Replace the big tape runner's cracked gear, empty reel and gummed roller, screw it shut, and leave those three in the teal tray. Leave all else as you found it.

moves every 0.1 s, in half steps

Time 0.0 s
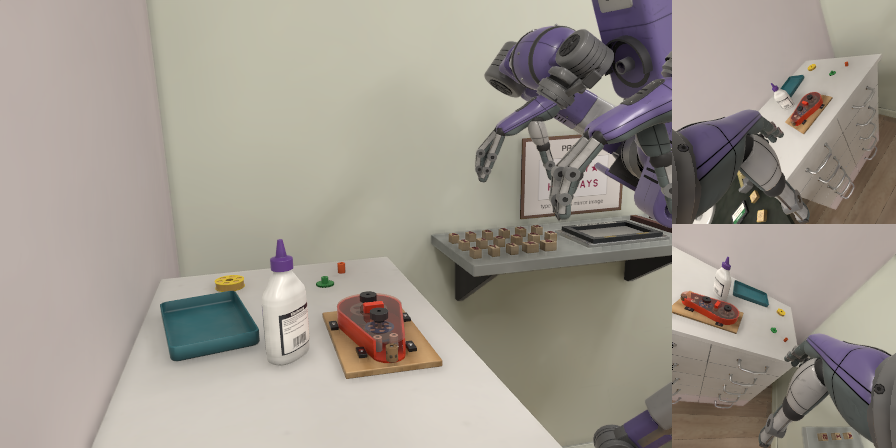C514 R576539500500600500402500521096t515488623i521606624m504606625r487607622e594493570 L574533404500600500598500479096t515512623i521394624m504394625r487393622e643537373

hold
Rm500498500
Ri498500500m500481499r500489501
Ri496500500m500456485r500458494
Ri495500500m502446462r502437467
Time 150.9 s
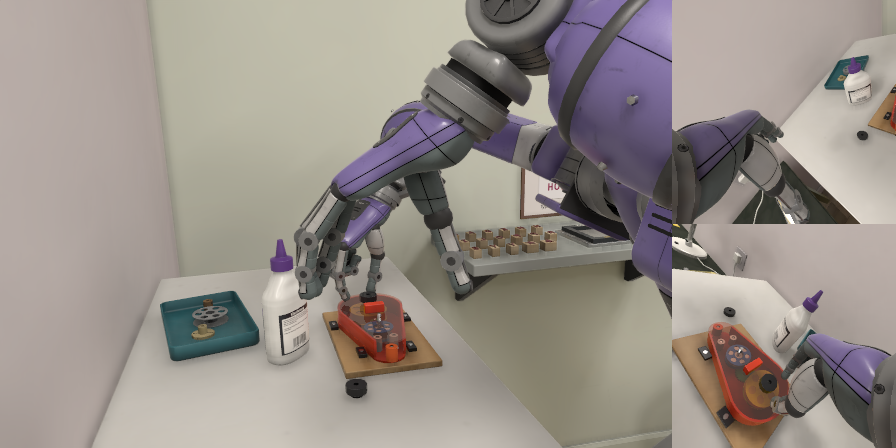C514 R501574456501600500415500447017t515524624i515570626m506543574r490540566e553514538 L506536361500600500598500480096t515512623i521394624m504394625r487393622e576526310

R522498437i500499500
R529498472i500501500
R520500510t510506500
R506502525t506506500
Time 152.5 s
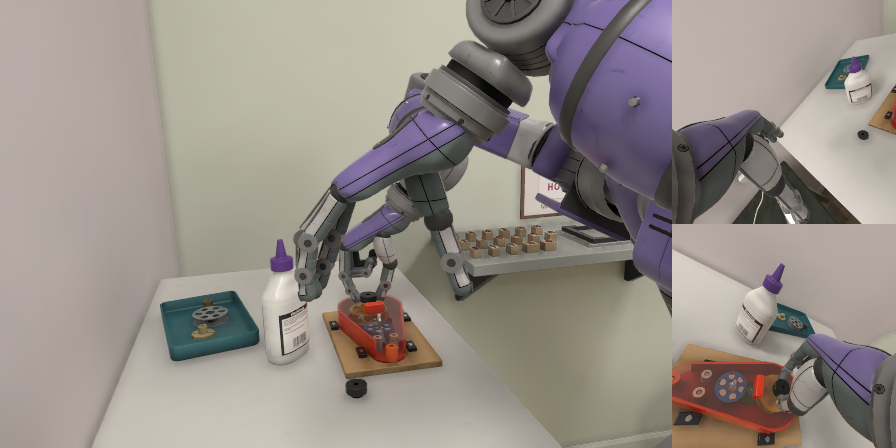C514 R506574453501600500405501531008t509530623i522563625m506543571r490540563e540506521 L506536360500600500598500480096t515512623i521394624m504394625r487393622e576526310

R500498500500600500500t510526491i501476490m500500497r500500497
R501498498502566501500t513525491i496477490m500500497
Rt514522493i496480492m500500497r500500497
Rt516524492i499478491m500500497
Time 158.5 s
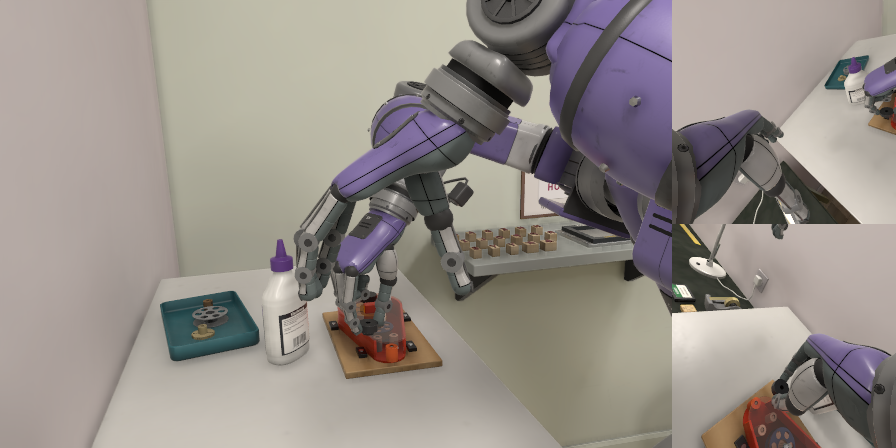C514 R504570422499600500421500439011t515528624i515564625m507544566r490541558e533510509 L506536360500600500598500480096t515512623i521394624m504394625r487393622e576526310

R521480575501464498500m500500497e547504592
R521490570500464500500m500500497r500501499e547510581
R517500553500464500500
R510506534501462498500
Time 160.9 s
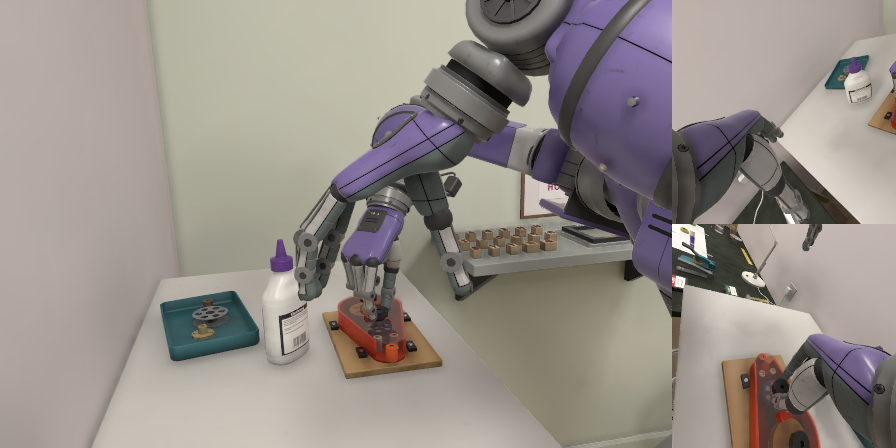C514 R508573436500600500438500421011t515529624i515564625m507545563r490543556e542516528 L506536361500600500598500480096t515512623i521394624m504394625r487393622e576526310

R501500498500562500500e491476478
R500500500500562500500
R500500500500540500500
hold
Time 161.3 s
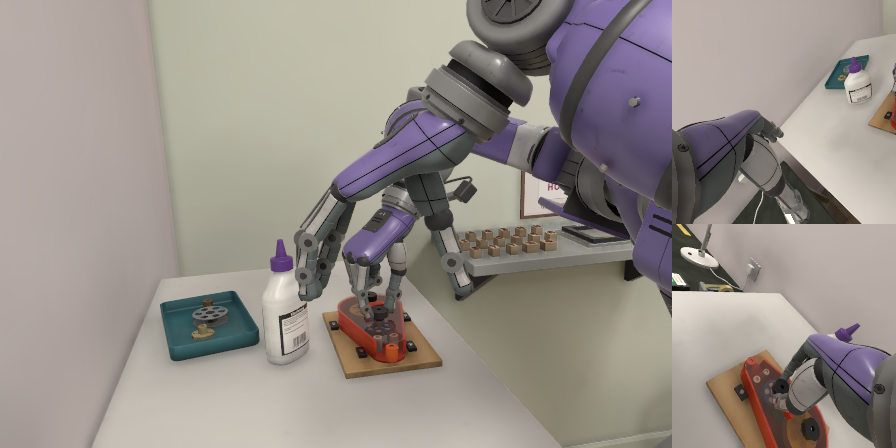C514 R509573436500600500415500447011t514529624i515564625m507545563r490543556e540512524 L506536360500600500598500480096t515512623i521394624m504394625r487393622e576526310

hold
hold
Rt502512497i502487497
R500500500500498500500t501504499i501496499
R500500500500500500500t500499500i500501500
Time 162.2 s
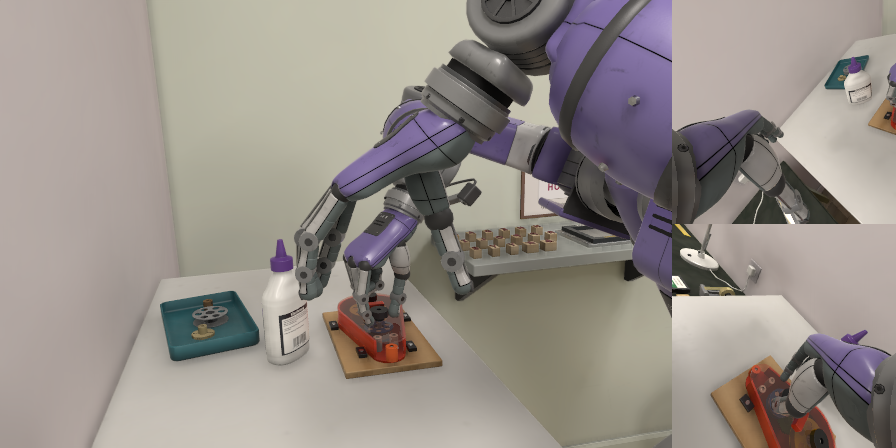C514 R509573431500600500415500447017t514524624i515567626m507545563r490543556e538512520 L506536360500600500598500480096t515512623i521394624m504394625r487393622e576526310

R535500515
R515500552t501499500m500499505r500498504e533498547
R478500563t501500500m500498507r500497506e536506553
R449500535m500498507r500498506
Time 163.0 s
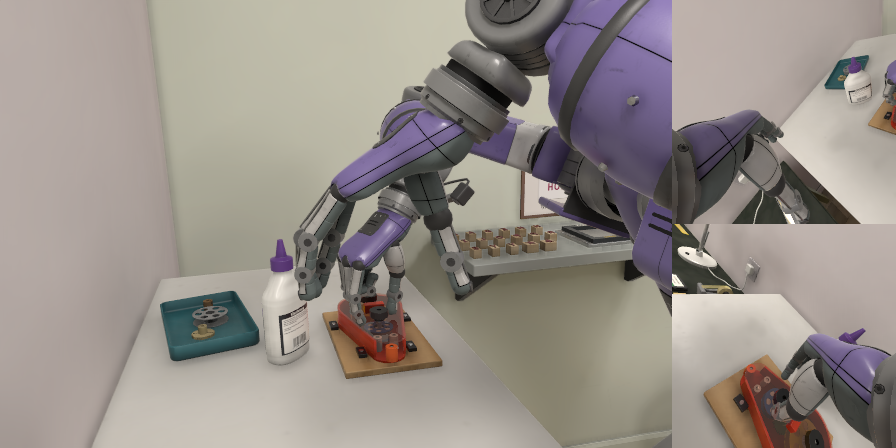C514 R508573431500600500415500447023t513519625i515570626m507543572r490540564e538512520 L506536361500600500598500480096t515512623i521394624m504394625r487393622e576526310

R550500507t505510499
R516500550t501503500m499500501r500500501e533500547
R477498562r500500501
R450500534t500499500
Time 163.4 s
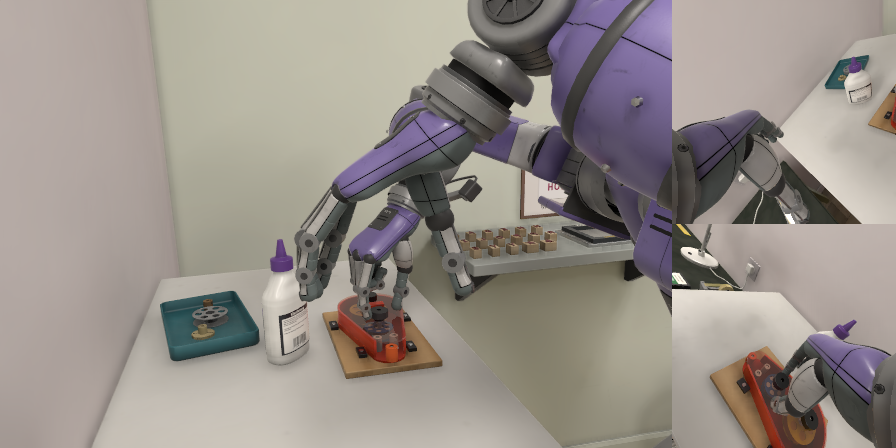C514 R509573440500600500415500447019t515524625i515574626m506543573r490540565e542512526 L506536360500600500598500480096t515512623i521394624m504394625r487393622e576526310

R450502493i500493499
R483500452m500501501
R524500436i500499500
R551500465
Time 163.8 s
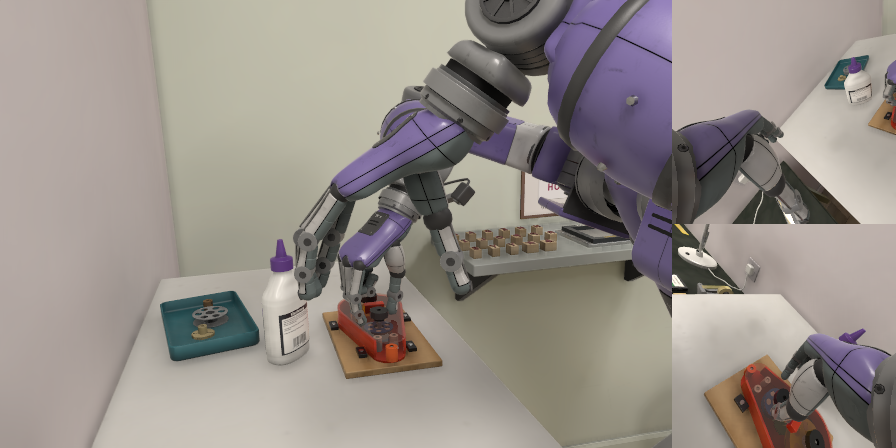C514 R509573431500600500415500447023t513519625i515570626m506544574r490540565e538512520 L506536361500600500598500480096t515512623i521394624m504394625r487393622e576526310

R550500507t506509500
R516500550t502503500e532500544
R477500562t500501500r500500501
R449500535
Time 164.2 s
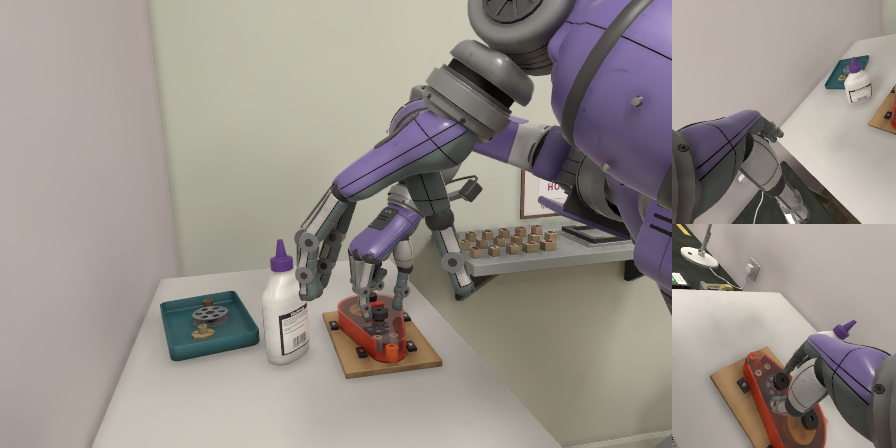C514 R509573440500600500415500447020t515524624i515574626m506544574r490540566e542512526 L506536360500600500598500480096t515512623i521394624m504394625r487393622e576526310

R450502493i500493499
R483500452t500499500
R523500435
R551500463t503504500
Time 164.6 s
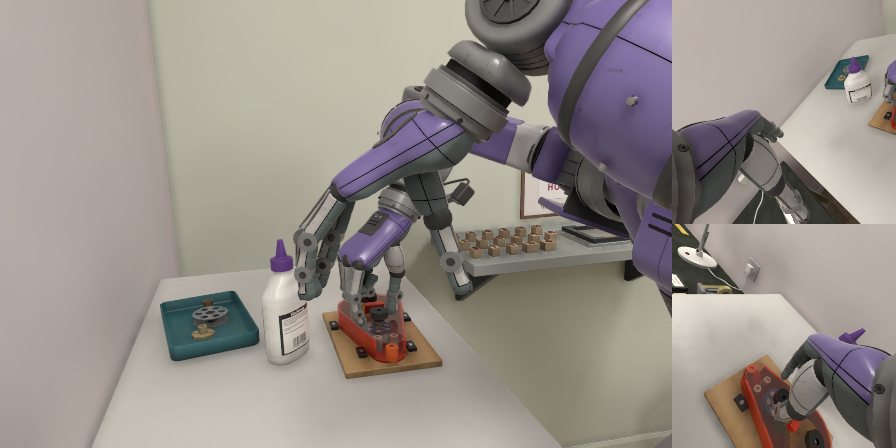C514 R508573431500600500415500447023t513519625i515570626m506544574r490540566e538512520 L506536361500600500598500480096t515512623i521394624m504394625r487393622e576526310

R550500507t506509499
R514500549t502503500e532498544
R477500562t500501500e536506553
R450500534i499499500
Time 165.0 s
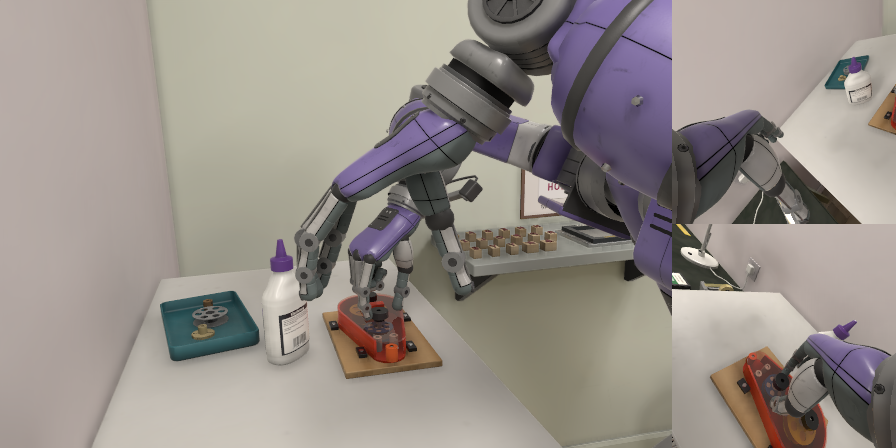C514 R509573440500600500415500447020t515524625i515574626m506544574r490540566e542512526 L506536360500600500598500480096t515512623i521394624m504394625r487393622e576526310

R450502493t499499500i499493499
R483500452
R523500438i500499500
R551500465t504504500
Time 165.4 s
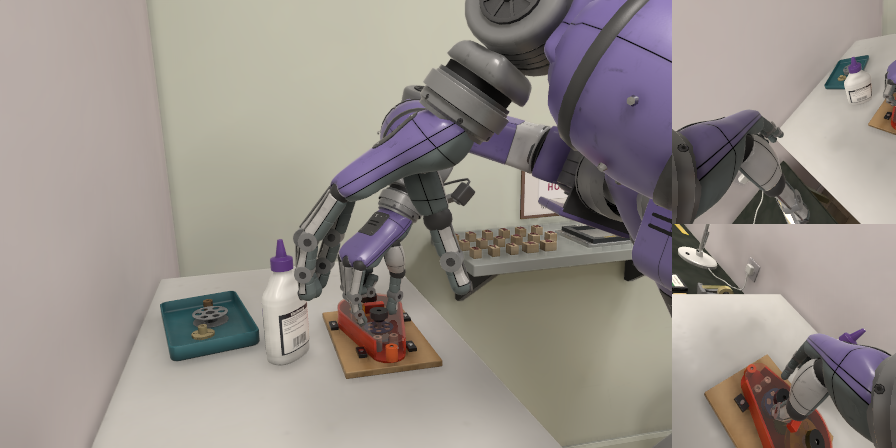C514 R508573431500600500415500447023t512519625i515570626m506544574r490540566e538512520 L506536361500600500598500480096t515512623i521394624m504394625r487393622e576526310

R548500506t506509499
R514500549t502503500e533498547
R477500562t500501500e536508553
R452500535e514512522
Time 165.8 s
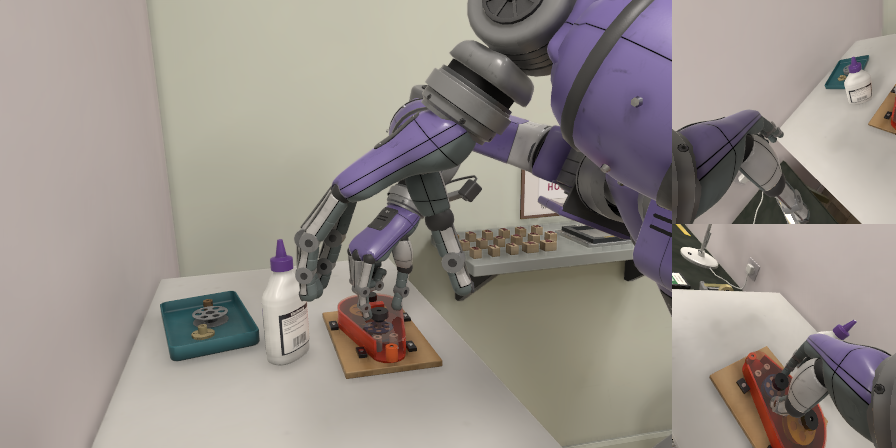C514 R509573440500600500415500447020t515524625i515574626m506544574r490540566e542512526 L506536360500600500598500480096t515512623i521394624m504394625r487393622e576526310

R453502492i500493499e486502482
R483500452
R522500437i500499500
R549498464
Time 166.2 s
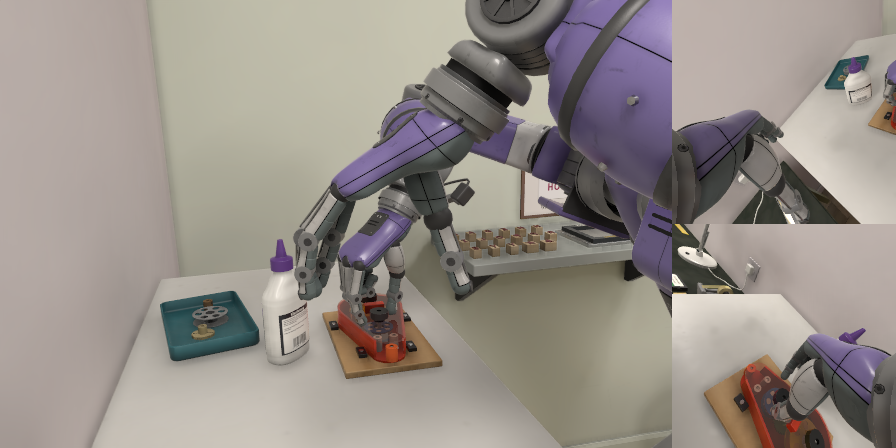C514 R508573431500600500415500447022t512519625i515569626m506544574r490540566e538511520 L506536361500600500598500480096t515512623i521394624m504394625r487393622e576526310

R548498506t506509499i500501500
R516500550t502503500
R478502563
R450502534t499499500
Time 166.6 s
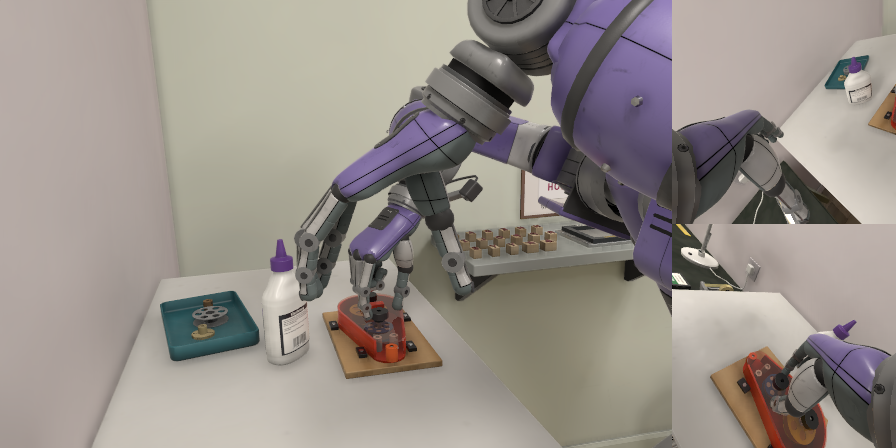C514 R509573440500600500415500447020t515525625i516574626m506544574r490540566e542512526 L506536360500600500598500480096t515512623i521394624m504394625r487393622e576526310

R450502493i499492499
R483500452i500497500e470488452
R522500437e470478443
R551498463t504504500e487484472
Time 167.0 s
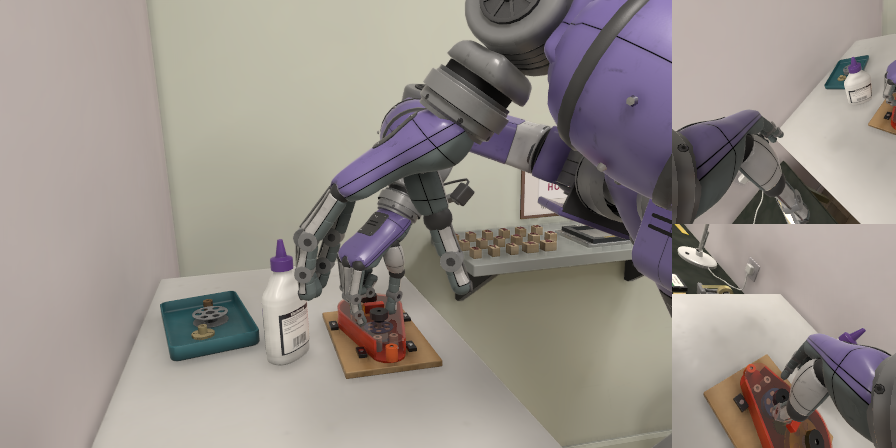C514 R508573432500600500415500447023t512519625i516570626m506544574r490540566e538511520 L506536361500600500598500480096t515512623i521394624m504394625r487393622e576526310

R550498507t507510500e510496512
R517500548t502504500e530506548
R476502564t500501500
R450502534t499499500
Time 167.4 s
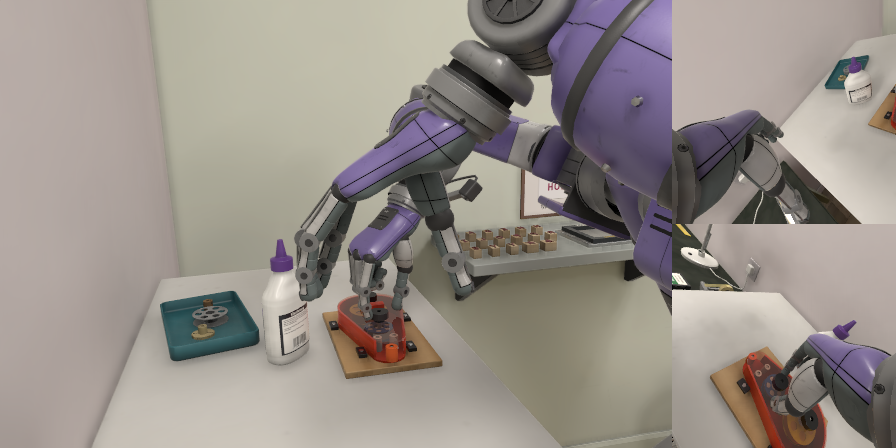C514 R509573440500600500415500447019t515525625i516574626m506544574r490540566e542512526 L506536360500600500598500480096t515512623i521394624m504394625r487393622e576526310

R450502493i499493499
R484500450i499498499
R522500437
R551500465
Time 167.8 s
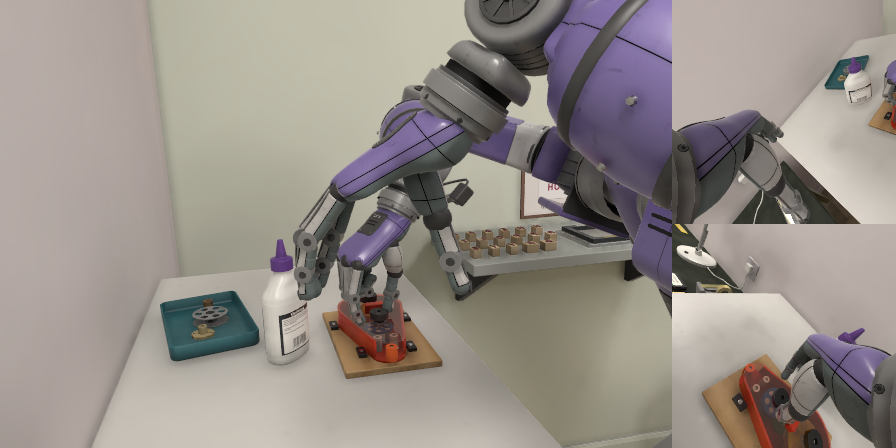C514 R508573432500600500415500447024t509517625i515569625m506544574r490540566e538512520 L506536361500600500598500480096t515512623i521394624m504394625r487393622e576526310

R552500503t512509500
R518500546e530502543
R477500562t501501500e536506553
R449500535
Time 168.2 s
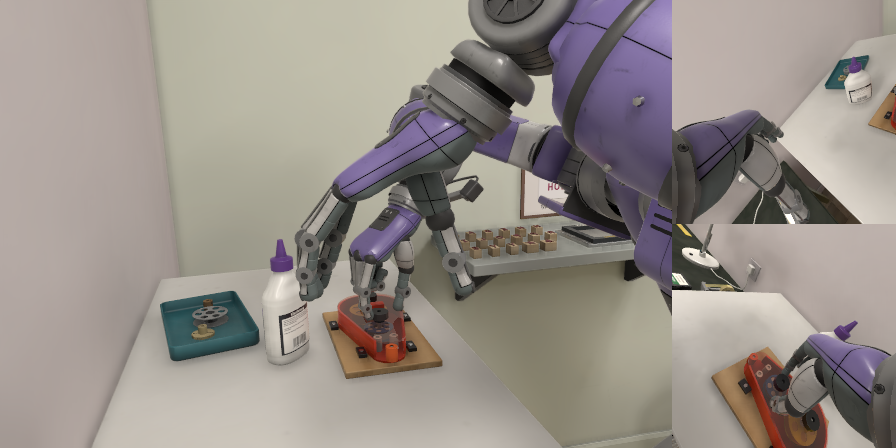C514 R509573439500600500415500447020t516524624i515574626m506544574r490540566e542512526 L506536360500600500598500480096t515512623i521394624m504394625r487393622e576526310

R448502497t499499500
R485500453
R524500436i500499500
R551498465
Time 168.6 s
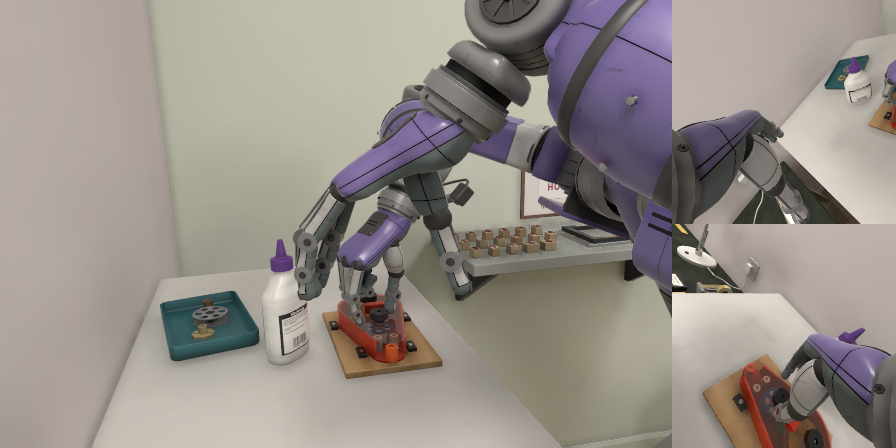C514 R508573432500600500415500447024t511518625i515570625m506544574r490540566e538511520 L506536361500600500598500480096t515512623i521394624m504394625r487393622e576526310

R552498503t508509500
R515500547e531500546
R477500562t501501500
R450500534t500499500
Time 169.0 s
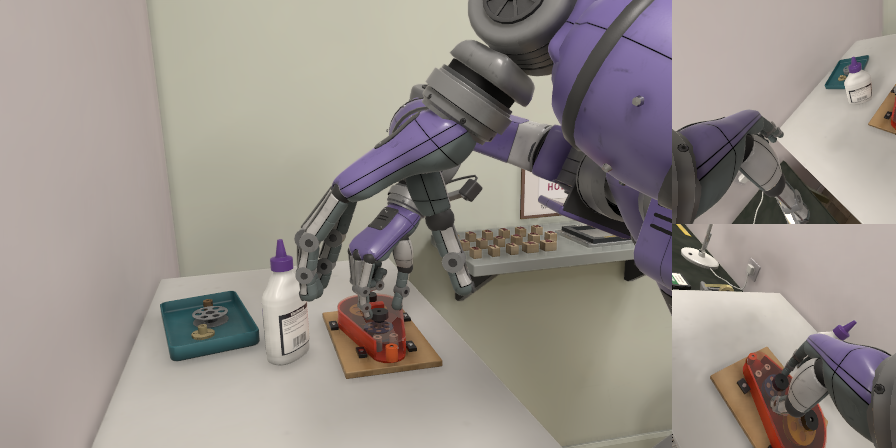C514 R509573439500600500415500447019t515524624i515574626m506544574r490540566e542511526 L506536360500600500598500480096t515512623i521394624m504394625r487393622e576526310

R452502494i499493499
R483500452i500498500
R519500438
R527502476t503505500
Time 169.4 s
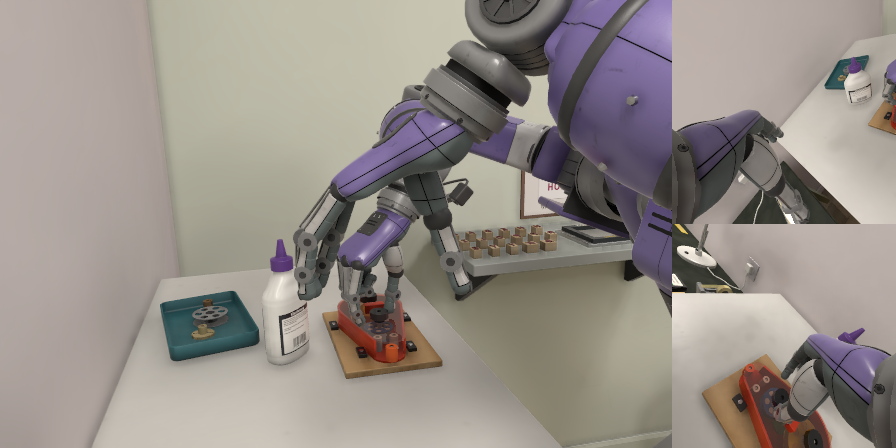C514 R508573432500600500416500446025t511517625i515570626m506544574r490540566e538511520 L506536361500600500598500480096t515512623i521394624m504394625r487393622e576526310

R517502519t509510500
R504502533e521498530
Rt501502500e511496514
R499500502t499499500
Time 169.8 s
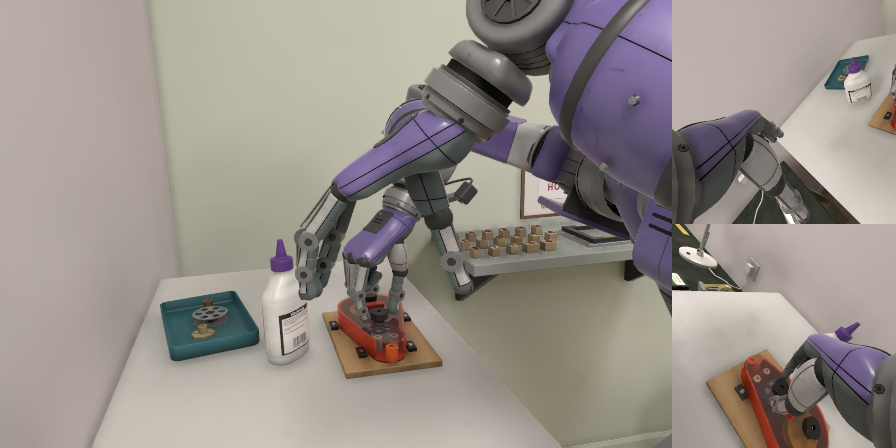C514 R509573436500600500415500447017t516525625i515570626m506544574r490540566e540511523 L506536361500600500598500480096t515512623i521394624m504394625r487393622e576526310

hold
Rt499503500i500496500
R502500501500502500500t500506500i500494500
R500500500500506500500i500494500
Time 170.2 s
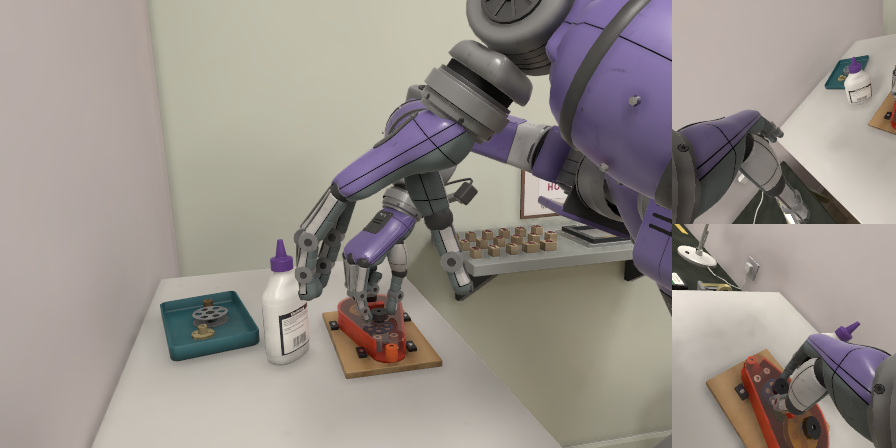C514 R509574436500600500415500448013t515528625i515567626m506544574r490540566e540511523 L506536361500600500598500480096t515512623i521394624m504394625r487393622e576526310

R500500500500516500500t500505500i500494500
R500500500500528500500t500506498i500493498r500500499
R500500500500558500500t501516495i502484495m500500498r500500497
R500500500500588500500t503525491i504475490m500500497e469468423
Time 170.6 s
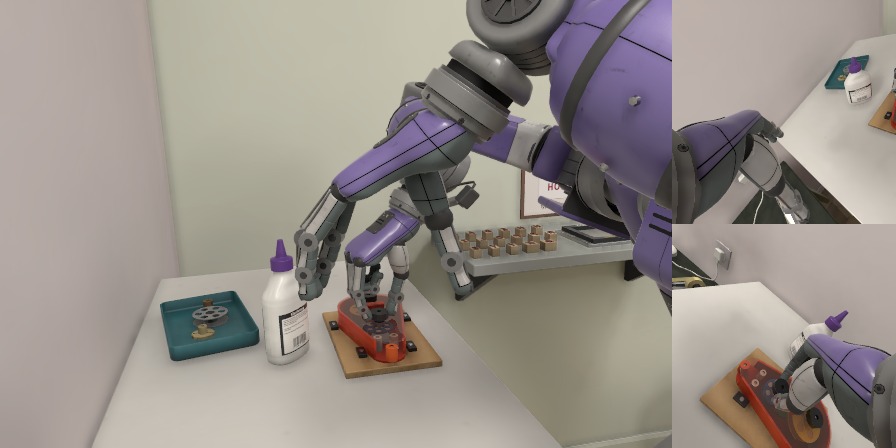C514 R509574436500600500403500476010t512529624i515565626m506544573r490540564e538510519 L506536361500600500598500480096t515512623i521394624m504394625r487393622e576526310

R500500500502604501500t505527490i505474489m500500497r500500497
R500500500502606501500t508528490i505473489m500500497r500500497
R501498498500608500500t511527490m500500497r500500497
R500498496500602500500t513526490m500500497r500500497
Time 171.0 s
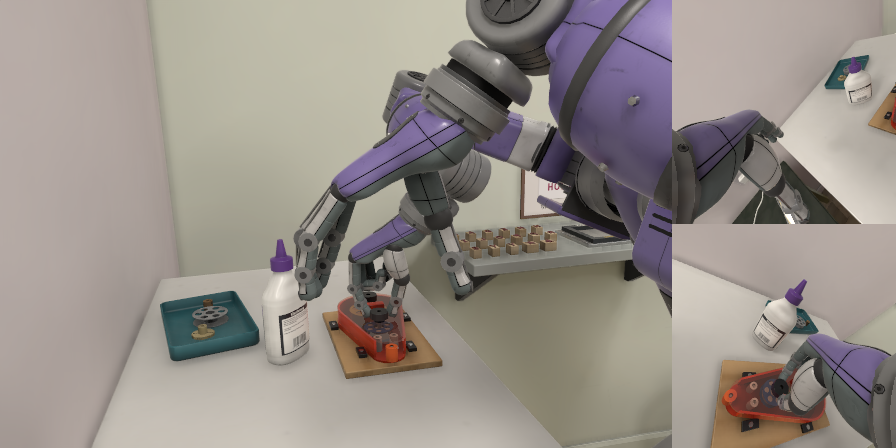C514 R508574436500600499412500548008t507531623i517563625m506544569r490540561e531506500 L506536360500600500598500480096t515512623i521394624m504394625r487393622e576526310

R501498498502568501500t516527490m500500497r500500497
hold
Rt519527490i503475490m500500497r500501498
R502498496498500499500
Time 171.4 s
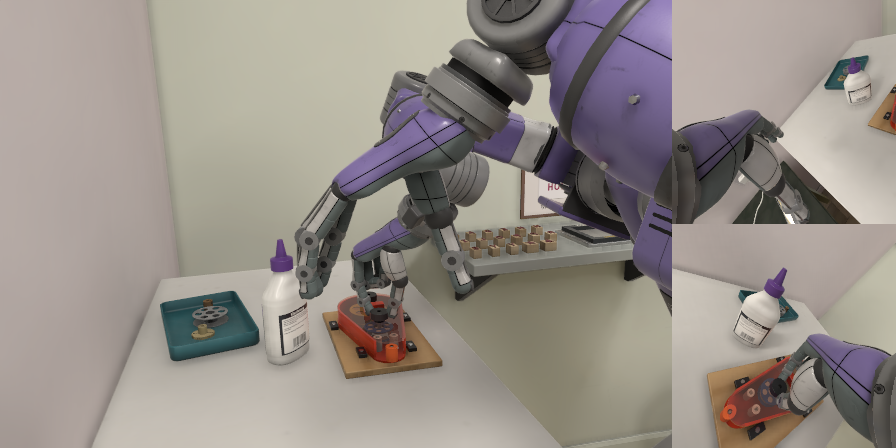C514 R509574437500600501424499565008t510531624i520563625m506544565r490541558e529506492 L506536361500600500598500480096t515512623i521394624m504394625r487393622e576526310

Rm500500497r500501498
R495500491t511521493i498478491r500501499
Rt503507498i497492497m500500501r500500501
R495500491498496499500t499499500i499500500
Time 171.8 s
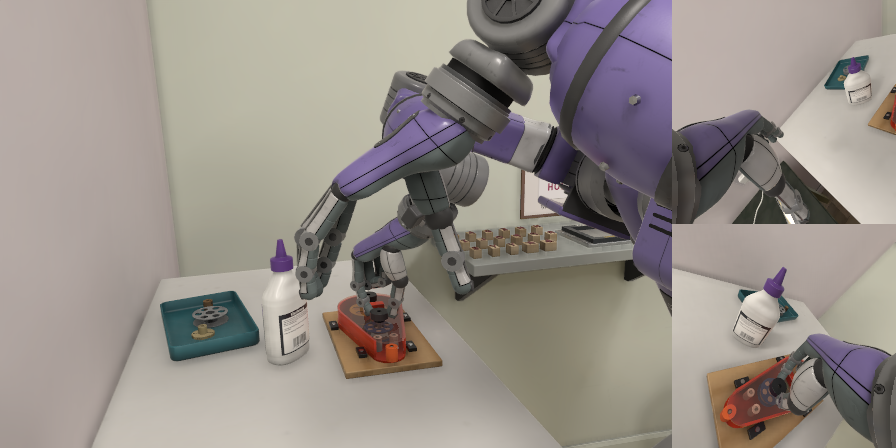C514 R509574437500600501424499565008t509531624i520564626m506544564r490542557e529506492 L506536361500600500598500480096t515512623i521394624m504394625r487393622e576526310

Rt501498500i501501500r500499501
R498500495498500499500t502498500i501501500
Rt502498500i501501500
R500496500t502494500i500505500m500500502r500500501
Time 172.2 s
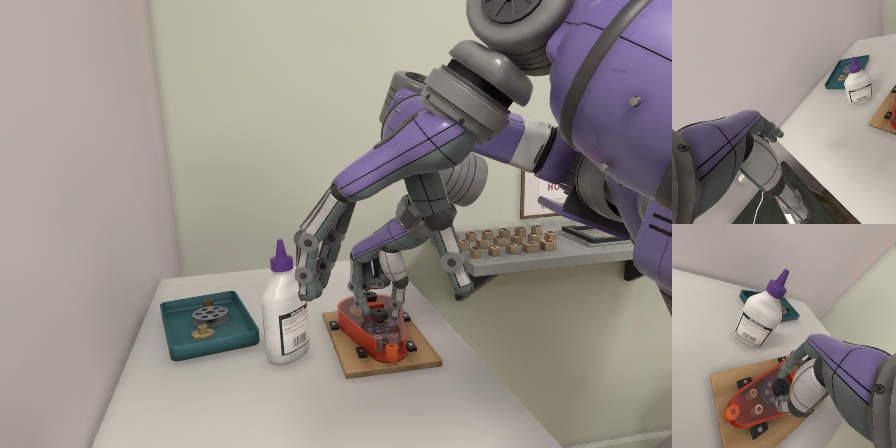C514 R509573436500600500424500565013t510527624i521567626m506544565r490541558e529506492 L506536360500600500598500480096t515512623i521394624m504394625r487393622e576526310

R500480500t504487501i498513500m500499505r500499504e508482502
R499460502t504487501i496513500m500500506r500499506
R498436517t503492500i496508499m500500506r500500506
R500418538t502497500i497502500r500500504
